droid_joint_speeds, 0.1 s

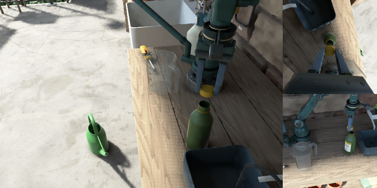R joints -31 27 56 0 97 -166, 290 124 211, 0 0 -100, 28 -96 0, 34. Camera 749 290 572, -59 -51 -63, -63 78 -3

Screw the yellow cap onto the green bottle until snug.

[0.02, 0.20, -0.05, 0.00, -0.15, -0.02, 0.69]
